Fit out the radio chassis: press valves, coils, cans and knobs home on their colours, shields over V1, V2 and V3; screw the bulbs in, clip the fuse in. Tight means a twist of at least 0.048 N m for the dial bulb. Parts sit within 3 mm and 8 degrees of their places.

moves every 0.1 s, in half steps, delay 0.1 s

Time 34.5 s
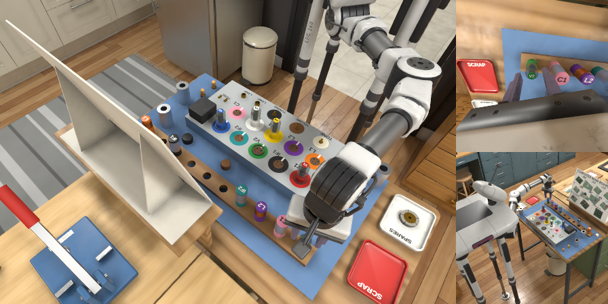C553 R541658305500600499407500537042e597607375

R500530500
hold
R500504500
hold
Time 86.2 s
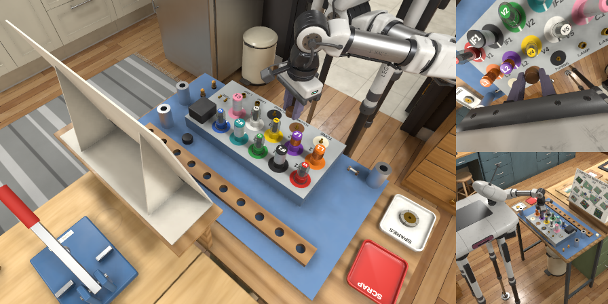C553 R544645388499600499452500588029e633604388

R520546510
R506524502
hold
hold
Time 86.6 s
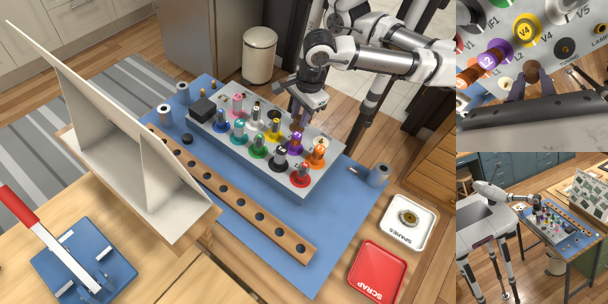C553 R548654390499600500452500588029e636608389

hold
R500512500
R500524500
R500530500
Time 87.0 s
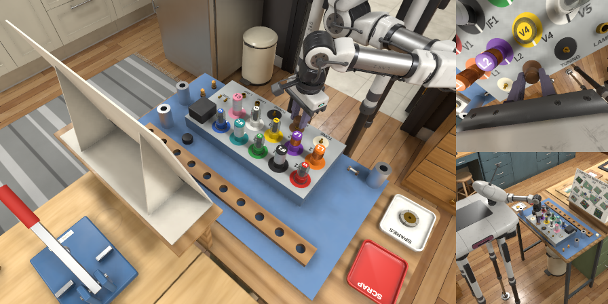C553 R548656390500600500452500588029e637609389

R500528500
R500526500
R500524500498500499500
R500526500
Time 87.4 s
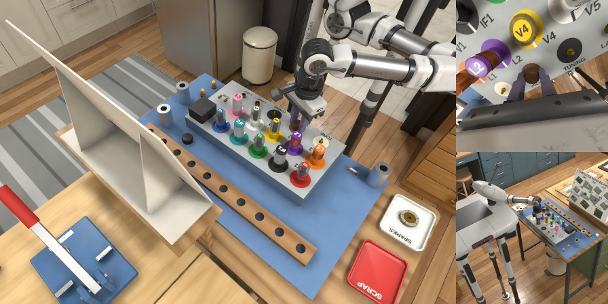C553 R548659390499600499452501588029e637611389

hold
hold
hold
R500512500
R500502500503500500512
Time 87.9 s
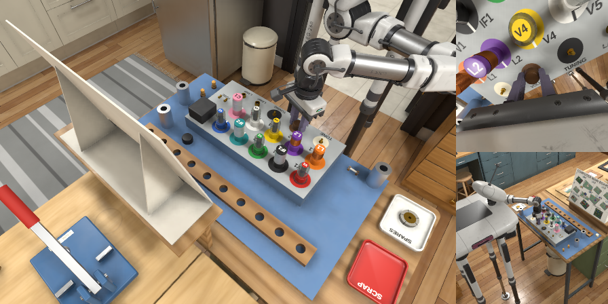C553 R548659390500600499452501588029e637611389

R500500500
R500500500500500500500
hold
hold
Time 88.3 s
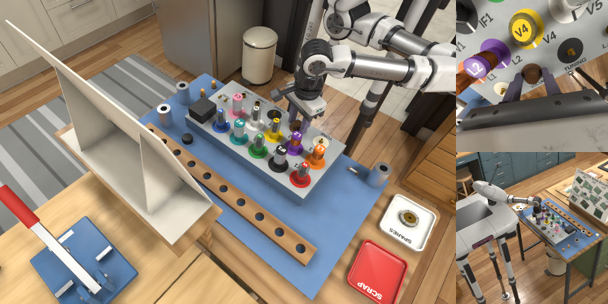C553 R548659390500600499452501588041e637611389

hold
R500482500500500500507
R496462499
R480436500
R460420499500498500500
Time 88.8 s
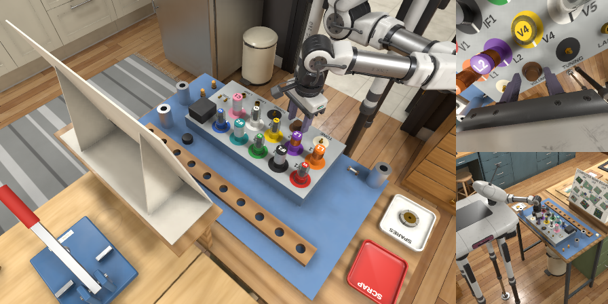C553 R548656390500600499452501588048e636609389

R434426500500496500500
R414446499500494500500
R400472498500494500500e402458467
R396490497500494500500
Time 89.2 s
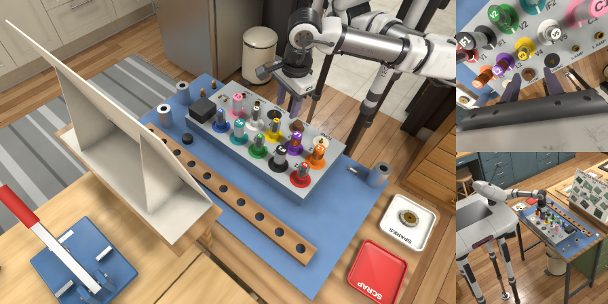C553 R533640390500600499449501586048e617597381

R393498498500494500500
R390502498499492502500
R390502498499492502500
R390502498499494502500
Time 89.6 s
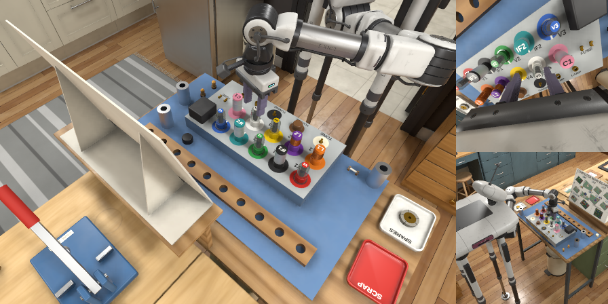C553 R510639389500600499445501584048e594593377

R391502497499494502500
R391506497499492502500
R396522497499492502500
R401540497499494502500
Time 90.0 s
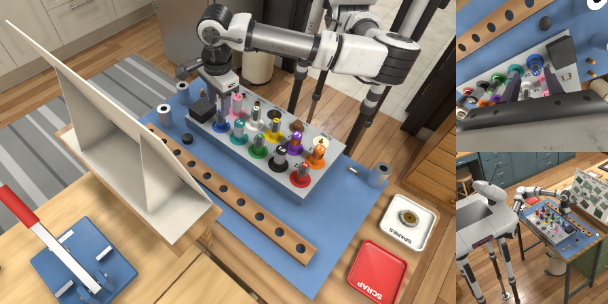C553 R490640389500600499441501581048e577593378

R414560497499496502500
R428576498500496500500
R451586498
R474584498499498502500
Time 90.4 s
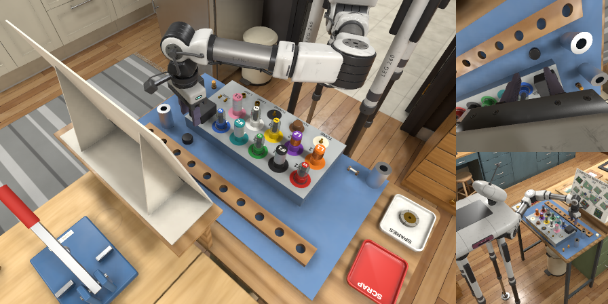C553 R470653388500600500438501579048e557601381

R491566498
R498544499
R501522498
hold
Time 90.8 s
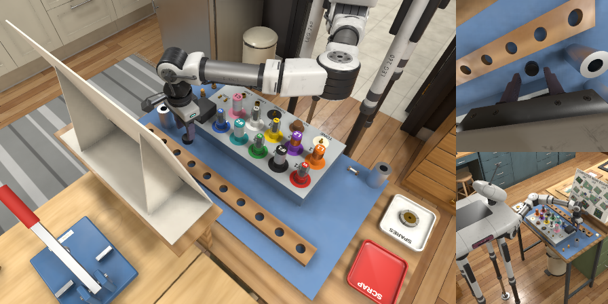C553 R467665388500600499438501578048e556605380

hold
R500500500
R500504500
R500516500
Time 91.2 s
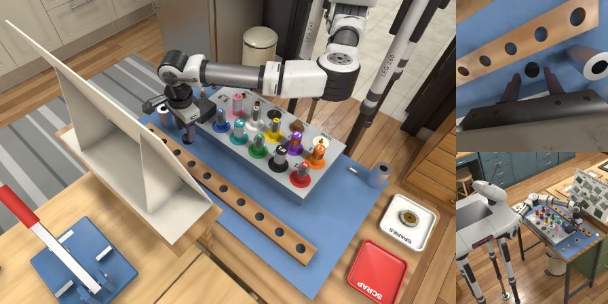C553 R467666388499600499438500578048e556606380

R500530500503500500500
R500532500
R500528500500500500500
hold
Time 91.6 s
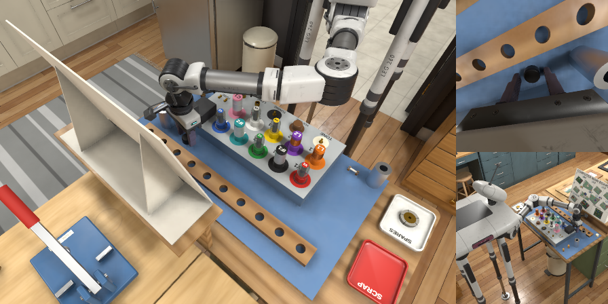C553 R467672388500600500438500578048e556609380

hold
R500500500
R500502500500500500460
R500502500500500500460
R500500500500500500460
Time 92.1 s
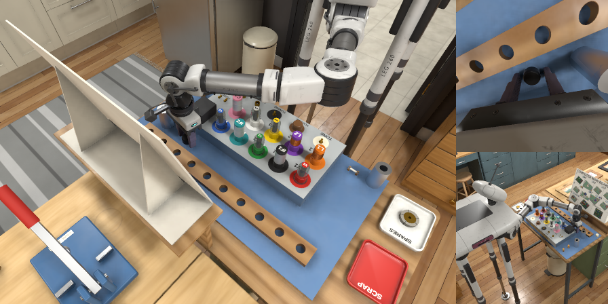C553 R467673388500600500438500578048e556609380

hold
R500500500500500500460
R500500500500500500490
R500500500500500500490
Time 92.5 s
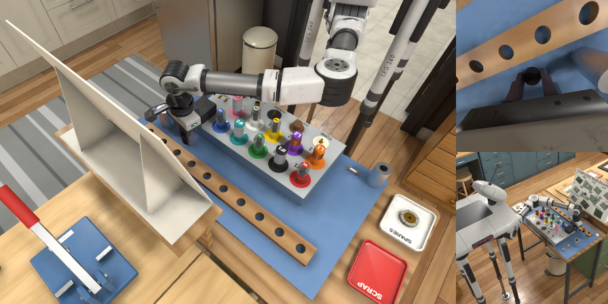C553 R467673388499600500438500578033e556609380

R500500500500500500490
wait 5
R500482500
R500460500
R502430501
R504412501
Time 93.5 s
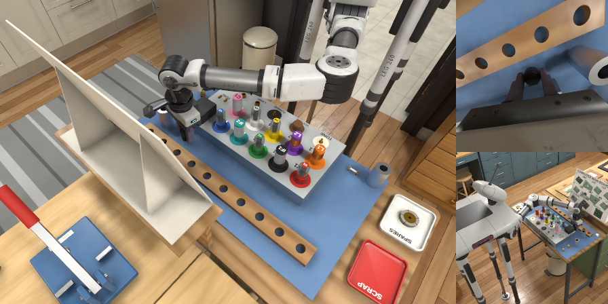C553 R467665388499600500438500578033e556605380

R520402503
R539404508
R560416514
R579432519
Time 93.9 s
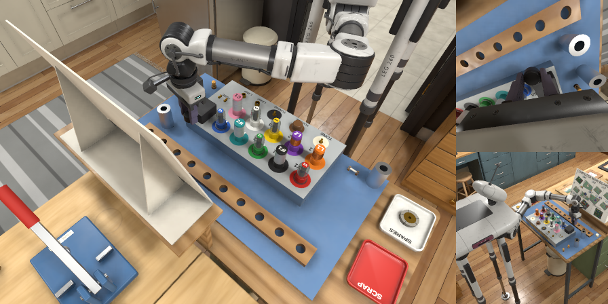C553 R475645390499600499438500578033e564595380

R595458521
R604480523
R608494523
R610500525
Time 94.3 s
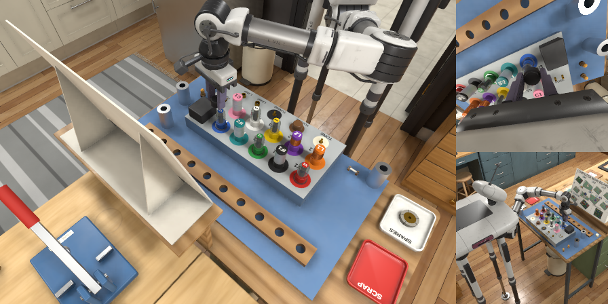C553 R496639394499600499438500578033e583591378

R612502526
R612504526
R607510525
R601522523504500498500
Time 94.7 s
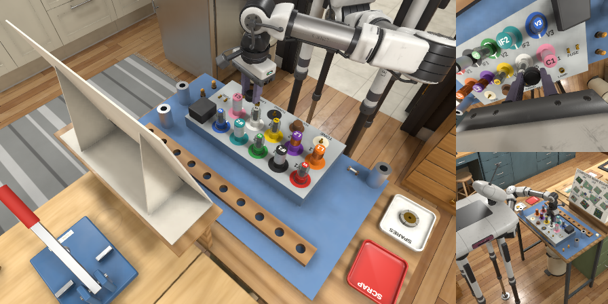C553 R519640400499600499438500578033e605593379

R582548518e583528517
R559566513
R531562509
R512544504
